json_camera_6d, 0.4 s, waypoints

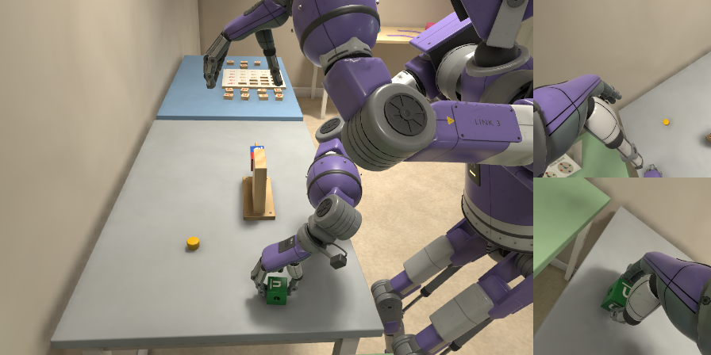R 23 243 796, -4 84 53, -100 -6 2, 36, tips 15 22 124, 23 73 125, 7 73 125, -10 40 63. L -38 -176 659, -4 84 53, 100 0 8, 96, tips 15 12 123, 21 -106 124, 4 -106 125, -13 -107 122. Base. Camera 655, 4 -84 -53
{"right": {"position": [0.023, 0.243, 0.796], "rotation": [-0.049, 0.533, -0.845, -0.998, -0.057, 0.021], "gripper": 0.036, "thumb": [0.015, 0.022, 0.124], "index": [0.023, 0.073, 0.125], "middle": [0.007, 0.073, 0.125], "ring": [-0.010, 0.040, 0.063]}, "left": {"position": [-0.038, -0.176, 0.659], "rotation": [-0.066, -0.535, 0.842, 0.997, -0.003, 0.076], "gripper": 0.096, "thumb": [0.015, 0.012, 0.123], "index": [0.021, -0.106, 0.124], "middle": [0.004, -0.106, 0.125], "ring": [-0.013, -0.107, 0.122]}, "base": [0.000, 0.000, 0.000]}

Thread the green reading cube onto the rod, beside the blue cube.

{"right": {"position": [0.025, 0.210, 0.775], "rotation": [-0.049, 0.533, -0.845, -0.998, -0.057, 0.021], "gripper": 0.021, "thumb": [0.017, 0.044, 0.118], "index": [0.023, 0.061, 0.123], "middle": [0.006, 0.062, 0.122], "ring": [-0.010, 0.040, 0.059]}, "left": {"position": [-0.038, -0.177, 0.659], "rotation": [-0.066, -0.535, 0.842, 0.997, -0.002, 0.076], "gripper": 0.096, "thumb": [0.015, 0.012, 0.123], "index": [0.021, -0.106, 0.124], "middle": [0.004, -0.106, 0.125], "ring": [-0.013, -0.107, 0.122]}, "base": [0.000, 0.000, 0.000]}
